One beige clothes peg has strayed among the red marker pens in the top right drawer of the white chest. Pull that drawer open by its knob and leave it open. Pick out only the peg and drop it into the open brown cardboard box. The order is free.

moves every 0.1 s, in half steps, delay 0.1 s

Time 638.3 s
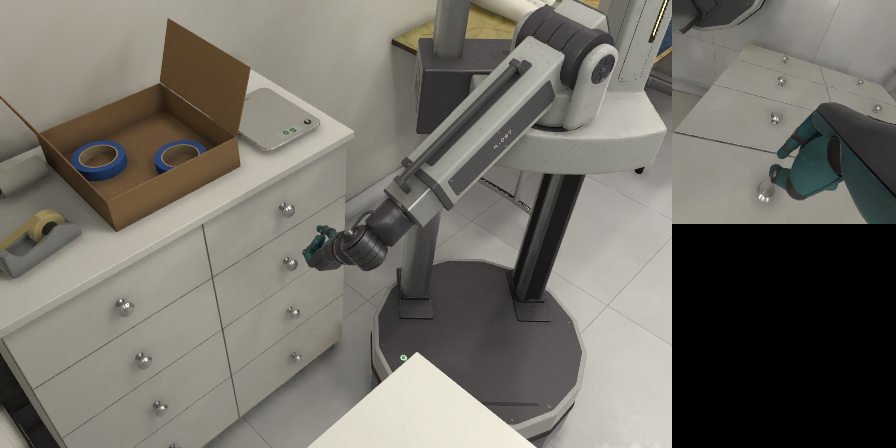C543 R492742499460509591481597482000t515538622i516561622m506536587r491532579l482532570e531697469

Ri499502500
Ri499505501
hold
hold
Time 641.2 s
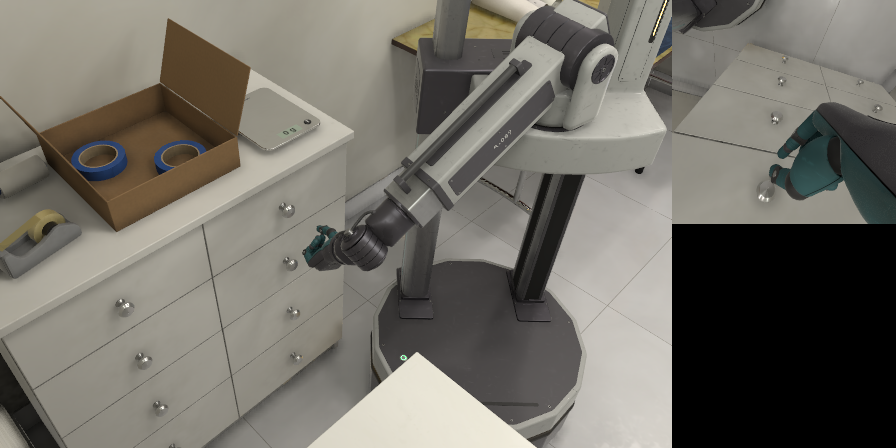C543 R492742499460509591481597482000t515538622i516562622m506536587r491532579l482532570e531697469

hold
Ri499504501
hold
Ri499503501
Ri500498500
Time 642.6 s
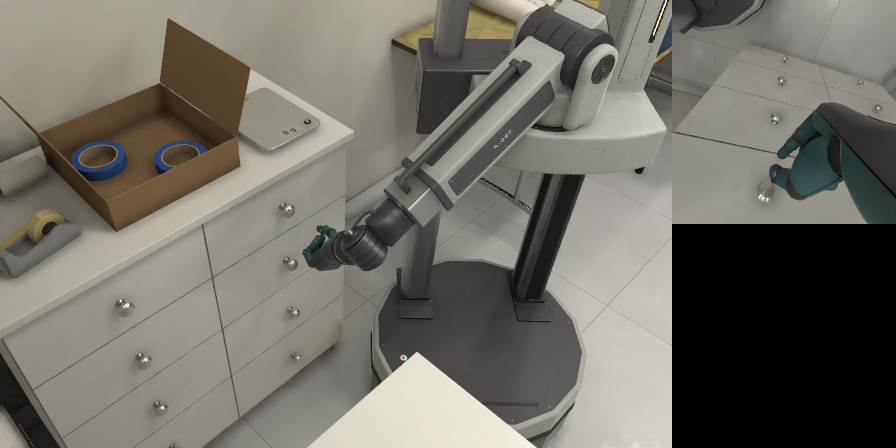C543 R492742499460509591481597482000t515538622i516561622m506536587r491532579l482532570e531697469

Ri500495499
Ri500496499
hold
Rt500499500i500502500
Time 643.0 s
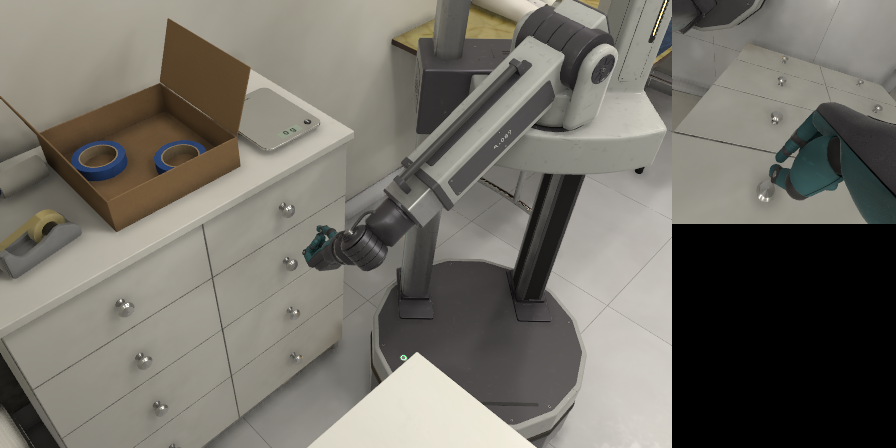C543 R492742499460509591481597482000t515538622i517556621m506536587r491532579l482532570e531697469

R493500504t500496500i499506501
R484500511t500493500i499509502
R477498517t500490500i499511502
R475498519t500489500i499511501
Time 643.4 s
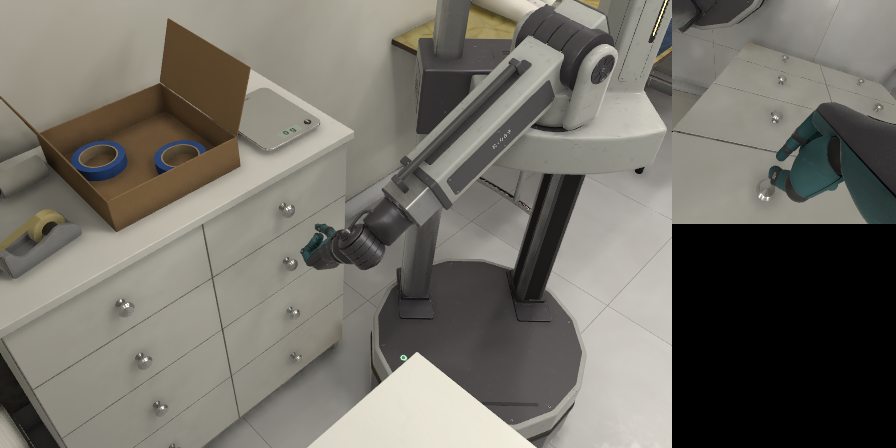C543 R490742501460509591481597482001t515534622i516562622m506536587r491532579l482532570e529697470

R475498519t500488500i499511501
R475498519t500488500i500511500
R475498519t500488500i500511500
R475500517
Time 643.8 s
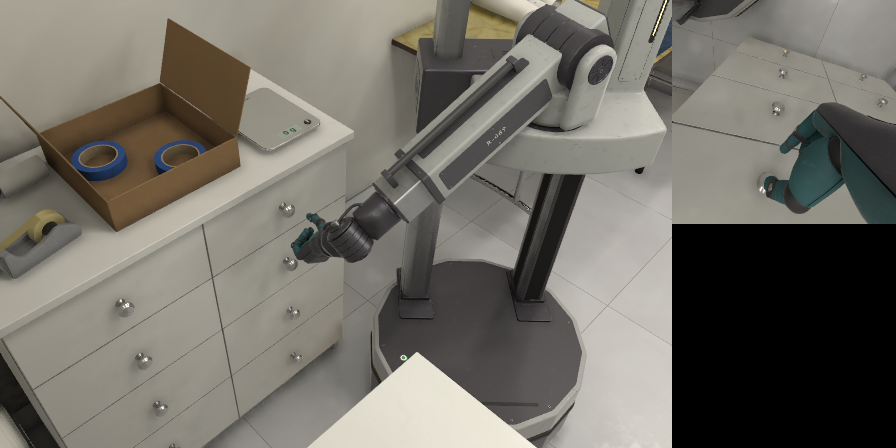C543 R484741505460509591481597482021t515520622i515576623m506536587r491532579l482532570e524697474

R475500517
R475498519
R476498521i500501500
R476498521
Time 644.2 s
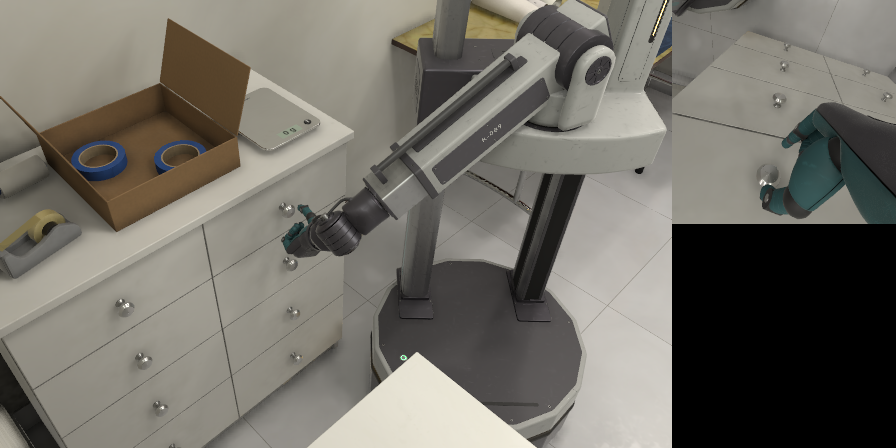C543 R479741510460509591481597482030t515514622i515581623m506536587r491532579l482532570e519697477

R480500520
R484500522
R488500521
R490500522
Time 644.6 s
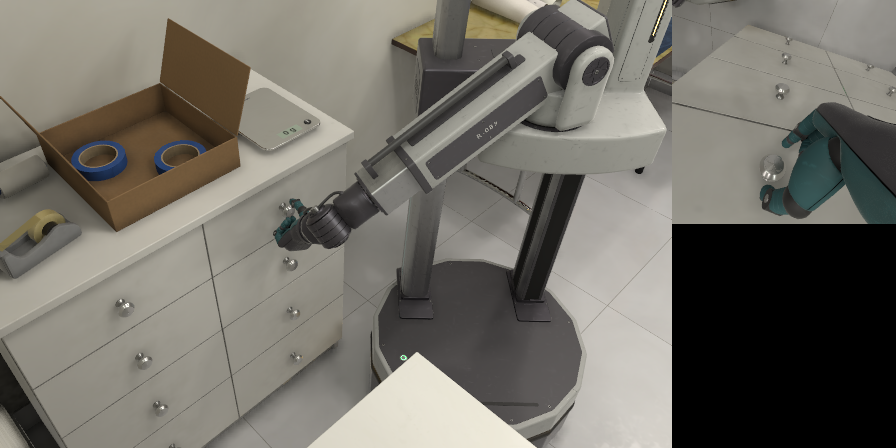C543 R475741515460509591481597482030t515514622i515582623m506536587r491532579l482532570e516697481

R490502522
R492502520
R494502513
R497500505
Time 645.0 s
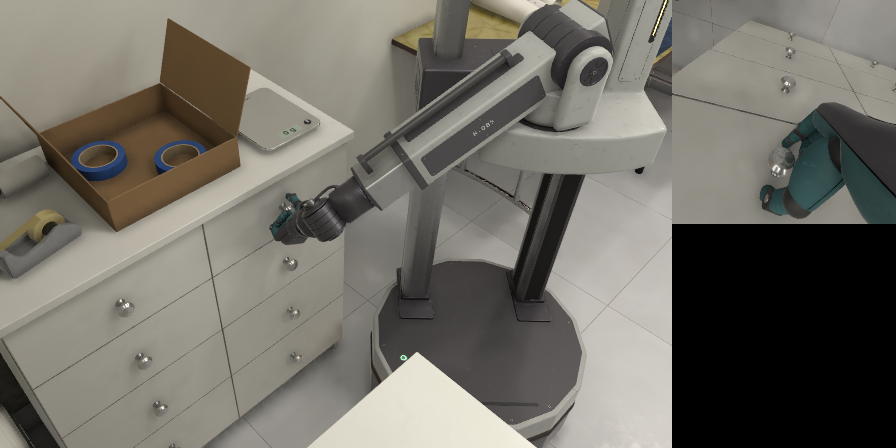C543 R473742519460509591481597482030t515513622i515582623m506536587r491532579l482532570e515698484

hold
hold
R500500500t500502500i500501500
R502498498t500505500i500498500
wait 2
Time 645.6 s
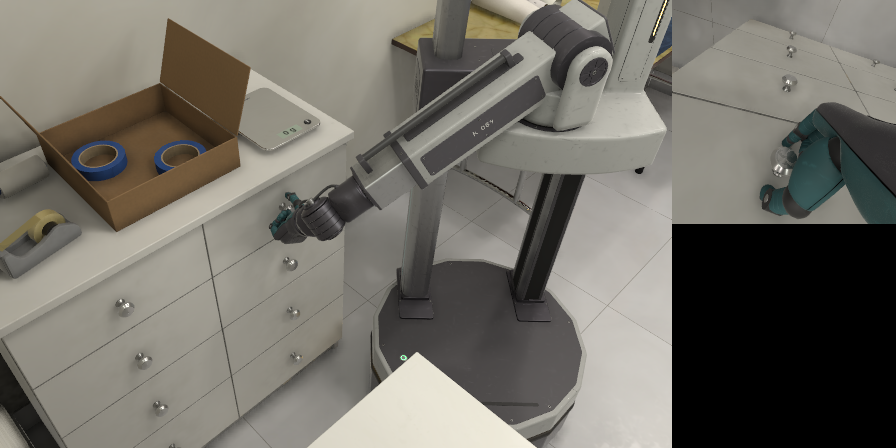C543 R473742519460509591481597483028t515516622i515581623m506536587r491532579l482532570e515697484

R500500498i500498500
Ri500498500
Rt499496500
Ri499498500
hold
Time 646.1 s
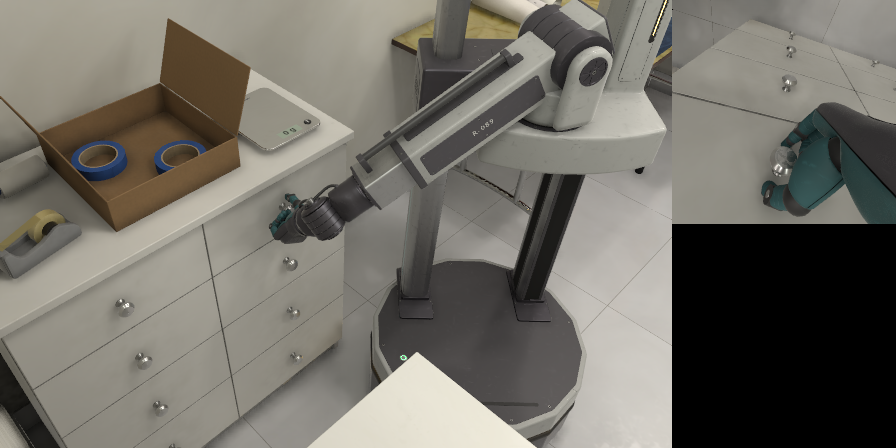C543 R473742519460509591481597482026t515516622i515578623m506536587r491532579l482532570e515698484

Ri500499500
Ri500501500
Rt500508500i500499500
Rt501520497i501486499m500499497r500499496l500500498
Rt502531492i503473495m500498496l501499496
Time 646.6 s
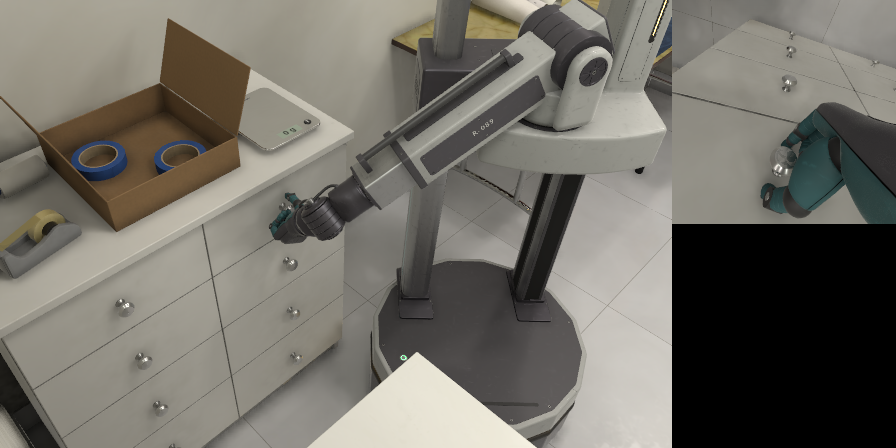C543 R473742519460509591481597482019t515521622i515574623m506536586r491532578l482532570e515698484

Rt504535487i505465490m500498496r500499496
Ri504471490m500498496r500499496l502499496
R504498497m500498496r500499496l502500496
R509498492t503526489m500498496r500499496l501500496
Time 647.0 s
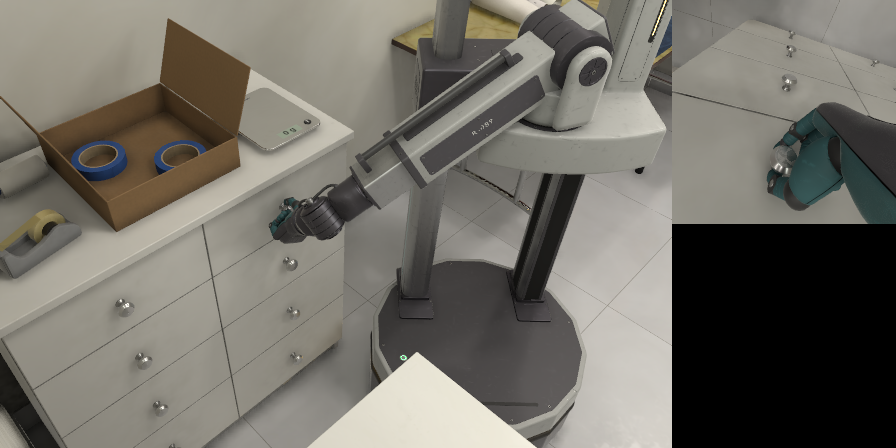C543 R472742520460509591481597482002t516531620i528563622m507534581r492531574l483531565e515697485

R513500485t504526488m500499496r500499496l501499496
R519500474t506526488i491477490m500499496r500499496l500499496
R526500464t508527487m500499496r500499496l500500496
R534500455t509528487i492476490m500499496r500499496
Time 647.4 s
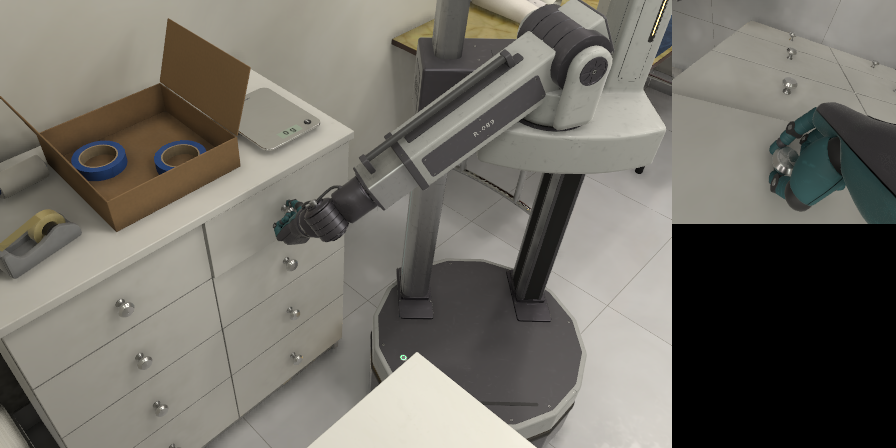C543 R476742517460508591481597483001t513531620i526561622m507532576r492529569l483530559e518698482

R539498448t511528487i495476490m500499496r500499496l500501498
R541498441r500500496
R544498434t505526488i499476491m500500497r500500496
R548496423
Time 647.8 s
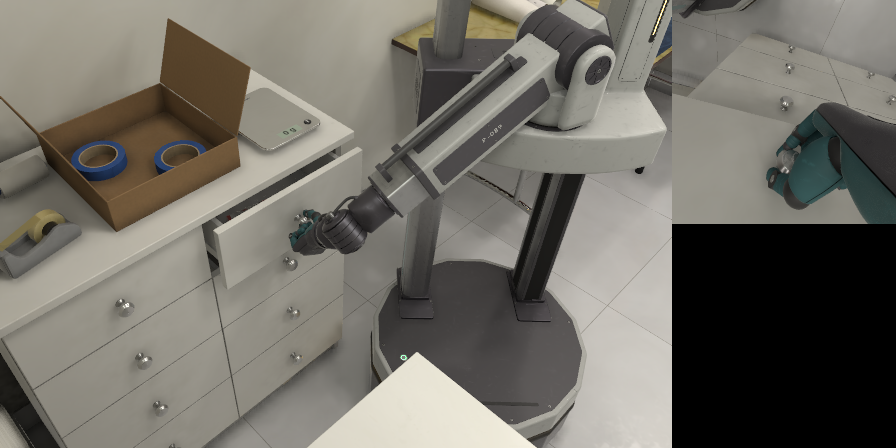C543 R486742508460508591482597483000t521534620i516562621m507531572r492529566l483531557e526698475

R553494418
R557494415i503477491m500501498r500500498
R557494415
R556496413
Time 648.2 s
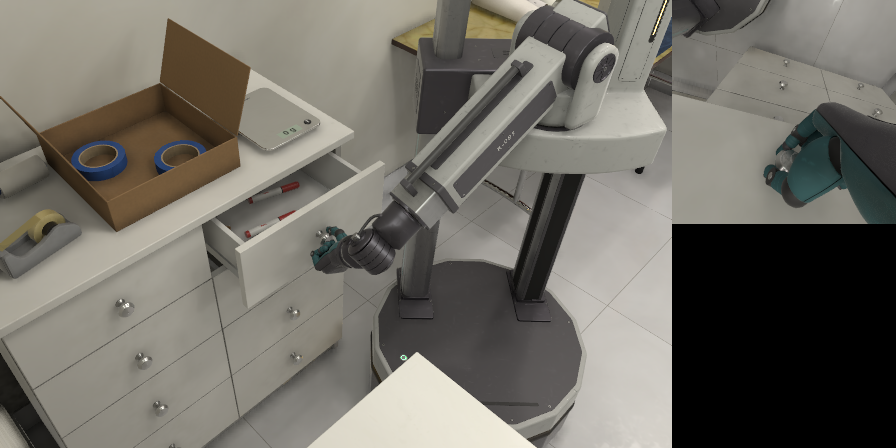C543 R499742494460508591482597483000t523533620i520562622m507532570r492529565l483531557e537697464

R557496415
R557496417
R555496418
R550496423
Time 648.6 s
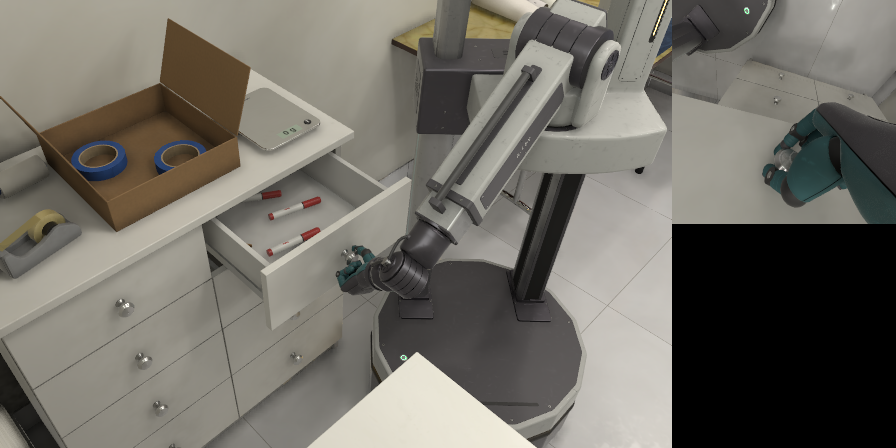C543 R513742480459508591481597483000t523533620i521562622m507532569r492529564l483531557e548697453

R545496428
R536496436
R531496443
R523496451
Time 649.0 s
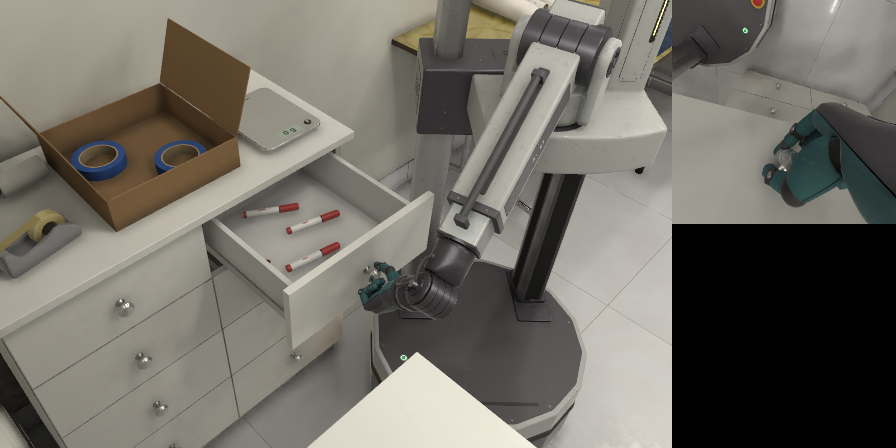C543 R523742469459508591481597483000t523533620i521562622m507532569r492529564l483531557e556698444

R518496456
R511496463
R504496471
R498496478
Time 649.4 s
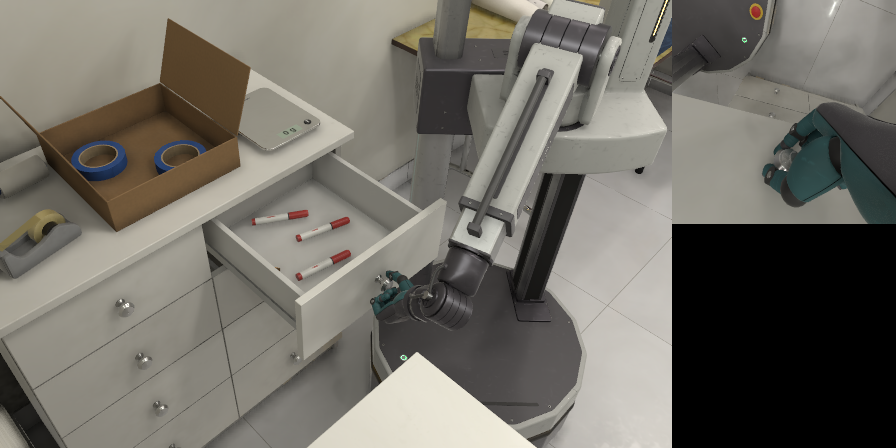C543 R527742465460508591481597483000t523533620i522562622m507532569r492529564l483531557e559698440

hold
hold
hold
R498500498500500500500
hold
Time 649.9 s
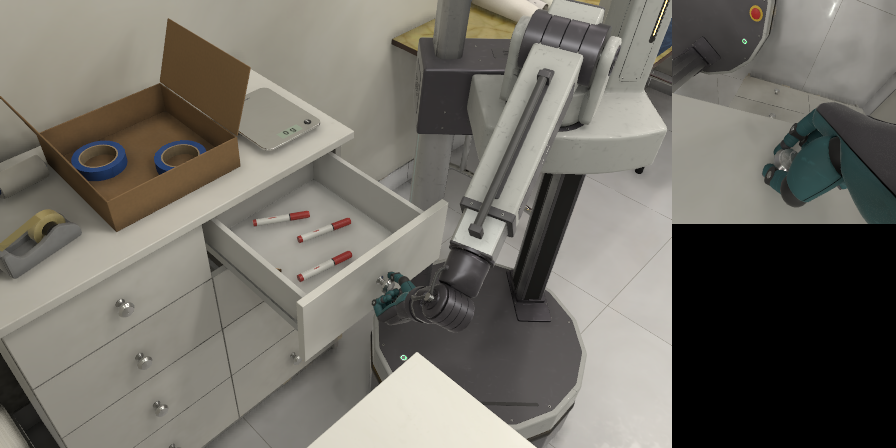C543 R527742465460508591481597483000t522534620i521561622m507532569r492529564l483531557e560698440

R497500495
Rt499526488i500476490
R500500498500500500500
hold
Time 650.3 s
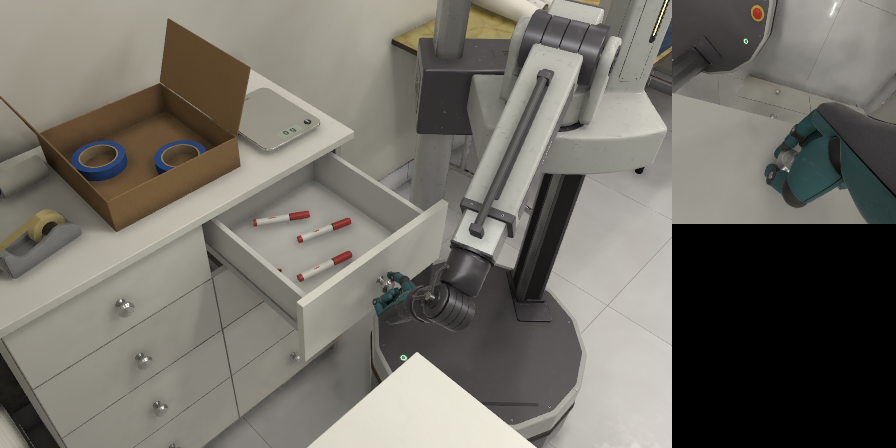C543 R528743466460508591482597483000t521536619i517559621m507532569r492529564l483531557e560698441

R495498495
Rt496518491i504477491
hold
Rt497509496i502488496r500500499
Rt500500499i499500500r500500501
Rt500499500i499501500r499500500
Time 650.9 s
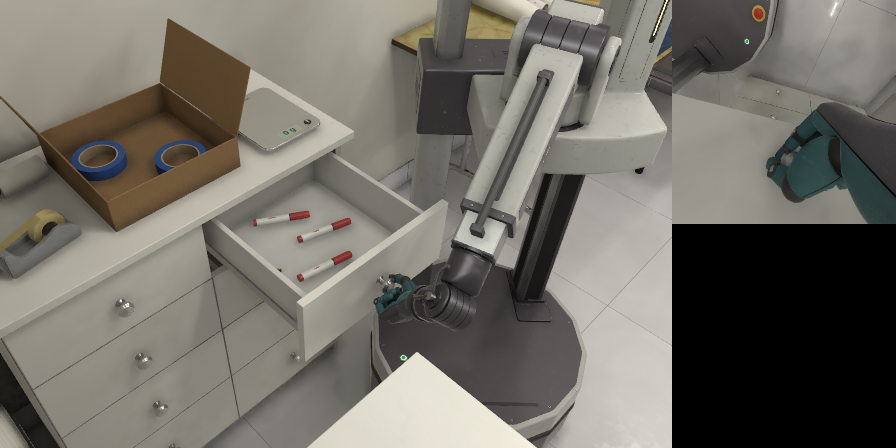C543 R528743466460508591482597483000t524541618i517559621m507532569r492529565l483531557e560698441

Ri499501500r500500499
Rt499499500r500500499
Ri500499499
Rt498495500i499503500m500500501r500500501
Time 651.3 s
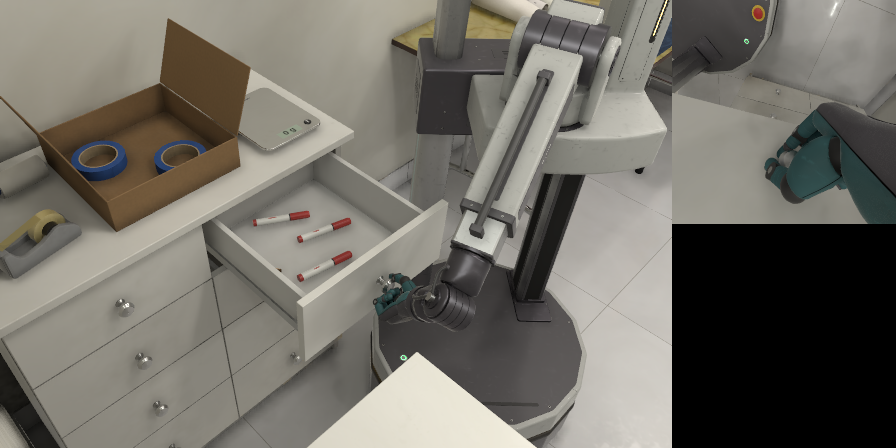C543 R528743465460508591482597483000t525539618i517562622m507532570r492529565l483531557e560698441

Rt493483502i498514501m500500503r500500504l499501504
Rt489473503i498523501m500502511r499502509l500500506
Rt488471502i499523500m500501508l500500510
Rt494485501i500513500m500503511r499502508l500501507
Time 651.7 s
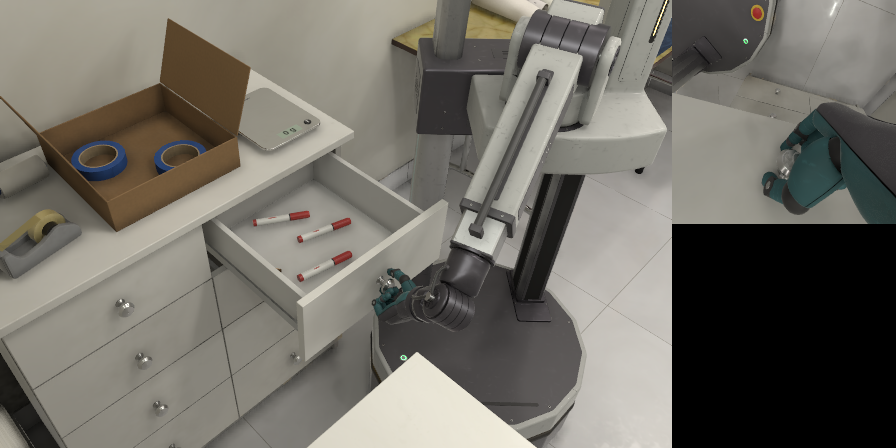C543 R528743465460508591481597483026t517517621i515583623m507533578r491530572l483531563e560698441

Rt498495501i500503500m500503508r500501503l500501505
R502498487498500500500t499501501i500497501m500503507r500501503
R507494464496498499500t499502500l500500502
R514490446493492493500t500502500i500497500l500500502
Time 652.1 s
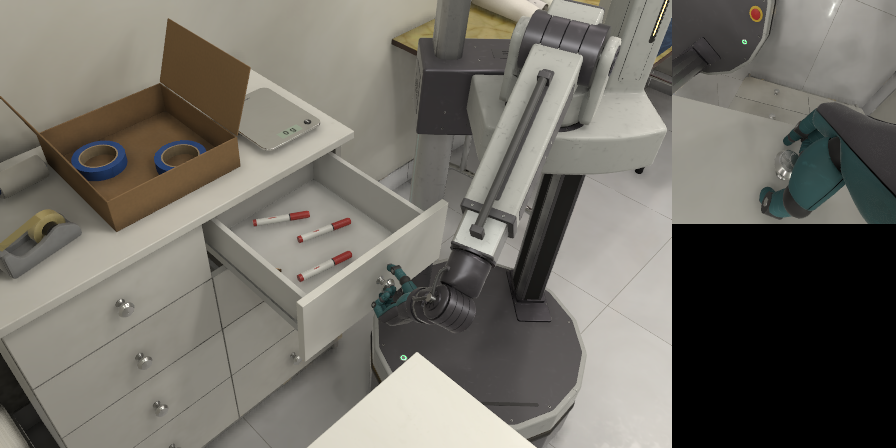C543 R528742462459509591482597482034t514512622i515585623m507536586r491531577l482532568e560697438

R519488443487486488500i500497500
R516484448484482483500i500497500l500500502
R505478454482480479500
R492468461481480477500
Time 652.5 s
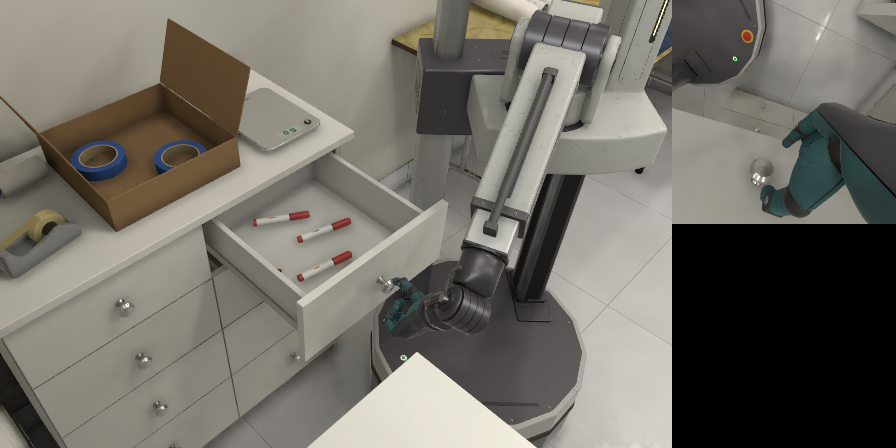C543 R531739451451524584495595470030t515514622i515581623m507537586r491532578l482532569e563689435

R483460465481480477500
R473450467481480477500
R466438470481480477500
R458430476483480477500
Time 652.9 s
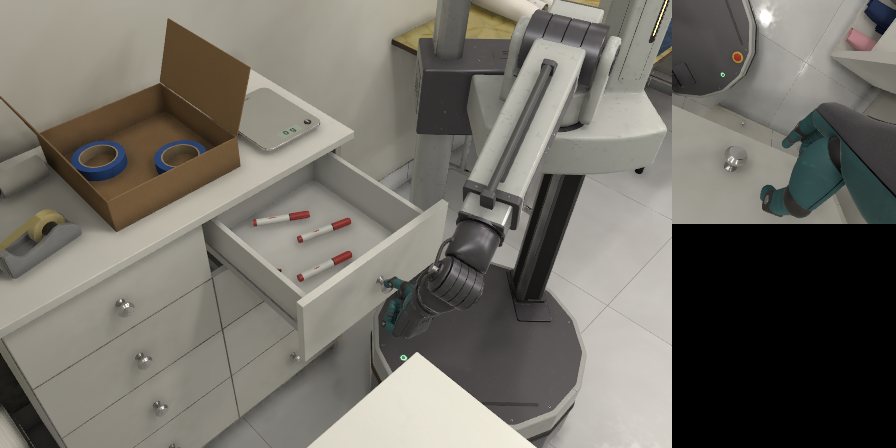C543 R526729443445544571517589458030t515514622i515581623m507537586r491532578l482532570e557674437

R452426483484480479500
R447424492484480479500
R443426501484480479500
R443430511484480479500
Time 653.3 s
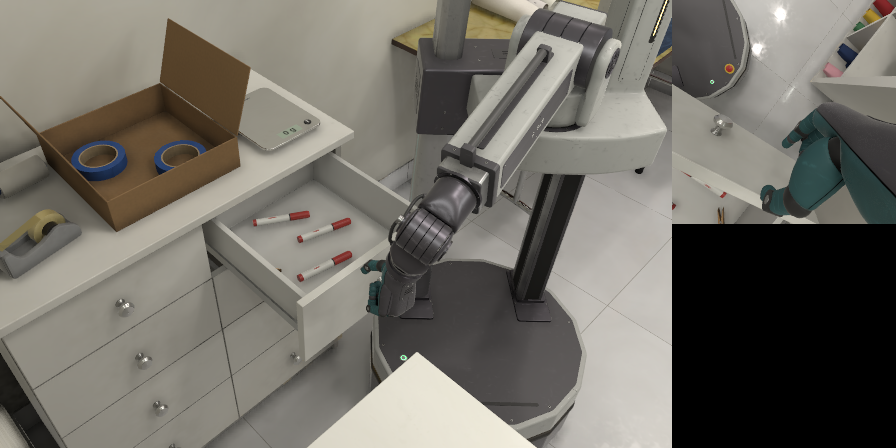C543 R515714441444561556538579451030t515514622i515581623m507537586r491532578l482532570e545658442

R443438521484480479500
R445448529482478481500
R447458539482478481500
R448470547480478483500
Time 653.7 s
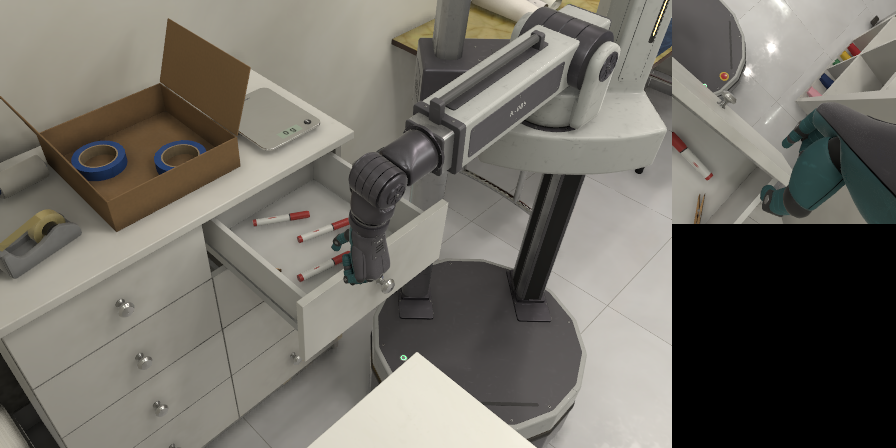C543 R504703446447576538557565449030t515514622i515581623m507537586r491532578l482532570e531646454

R449482553480478483500
R449494559480478483500
R449504561480480483500
R447510563478480484500
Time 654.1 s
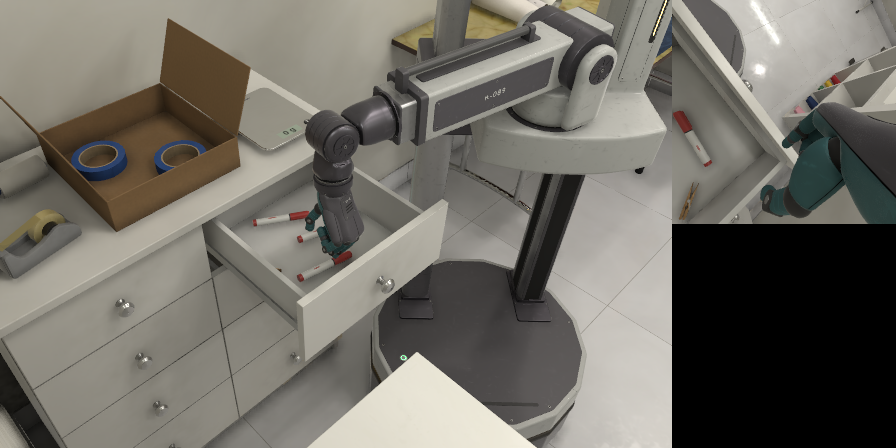C543 R493702457453587517572548450030t515514622i515581623m507537586r491532578l482532570e516644471

R448514565480478483500
R447518561480480483500
R450520555482482483500
R456518545487484486500
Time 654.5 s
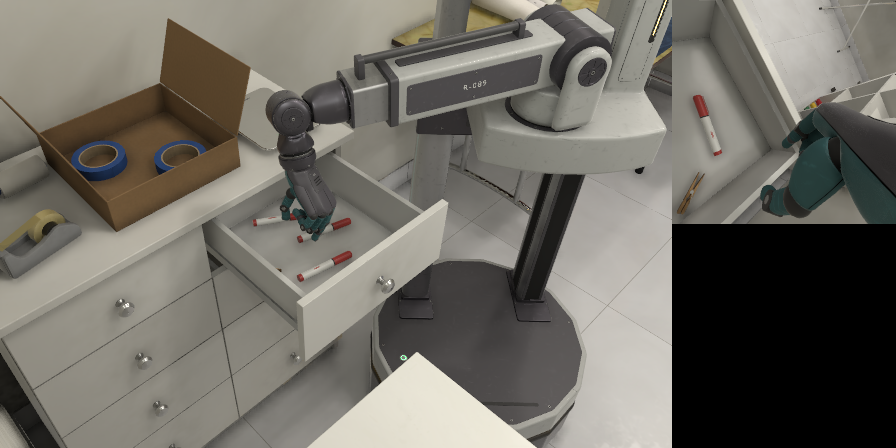C543 R483705470464593496584531456030t515514622i515581623m507537586r491532578l482532570e499648487

R468512533490488490500
R481508518495492495500
hold
R500500500
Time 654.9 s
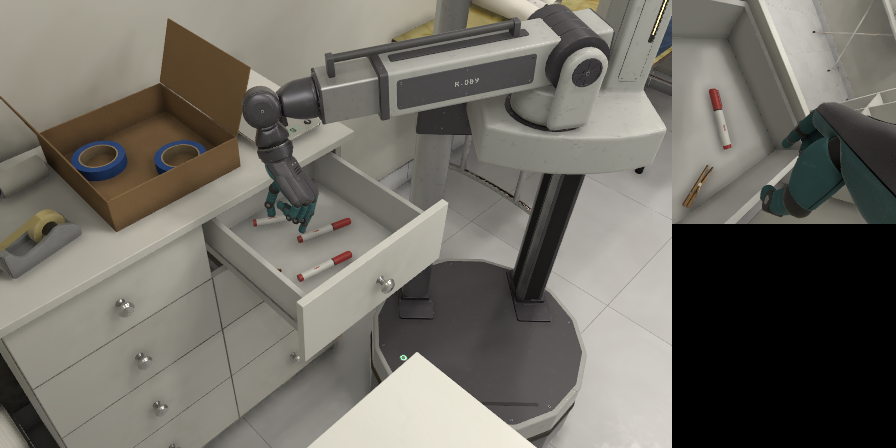C543 R478707474469594489588525460030t515514622i515581623m507537586r491532578l482532570e492651492

hold
hold
R498504500498506500500t500502500i500495500
R496512503496514501500t500505500i500492500
R493520507492522502500t500508500i500489500
